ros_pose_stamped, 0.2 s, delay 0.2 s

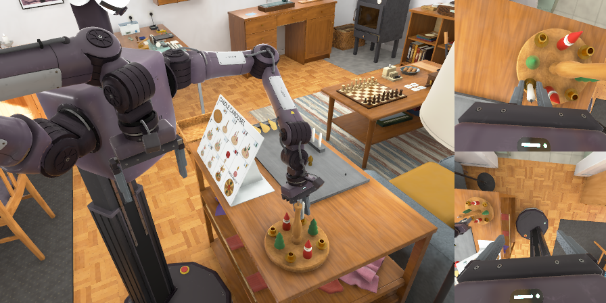R 293 -164 1242, 0 0 -100, -50 -87 0, 110. L 490 235 854, 22 -13 -97, -50 -87 0, 24. Base. Camera 690 -514 1651, -43 70 -57, 88 47 -9
right_pose: {position: {x: 0.2929, y: -0.1639, z: 1.2418}, orientation: {x: 0.966, y: -0.258, z: -0.001, w: 0.002}}
right_gripper: {position: 0.1100}
left_pose: {position: {x: 0.4905, y: 0.2346, z: 0.8542}, orientation: {x: 0.958, y: -0.257, z: 0.123, w: 0.035}}
left_gripper: {position: 0.0244}
base: {forward: 0.0000, left: 0.0000, turn_left: 0.000}

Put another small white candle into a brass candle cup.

right_pose: {position: {x: 0.2921, y: -0.1640, z: 1.2420}, orientation: {x: 0.966, y: -0.258, z: 0.000, w: 0.001}}
left_pose: {position: {x: 0.4777, y: 0.2417, z: 0.9077}, orientation: {x: 0.958, y: -0.256, z: 0.123, w: 0.036}}
base: {forward: -0.0001, left: 0.0000, turn_left: 0.000}
